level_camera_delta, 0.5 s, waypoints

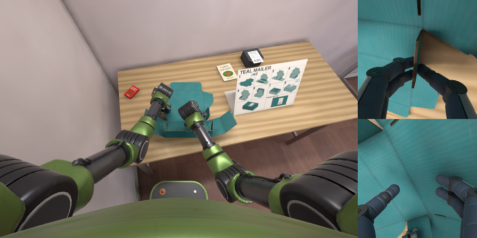R 67 882 427, 0 100 0, -32 0 -95, 56, tips 0 -37 145, 12 36 147, -12 36 146. L -84 916 503, 26 96 11, -96 26 0, 0, tips 0 6 145, 12 -9 146, -12 -9 146. Base. Head 0 64. Camera 1747, 0 90 44, 100 0 0

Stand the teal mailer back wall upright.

R488500504500501500501t500500500i500500499m500501500 L490500504500500500500t500485492i500511496m500511496 B500500499
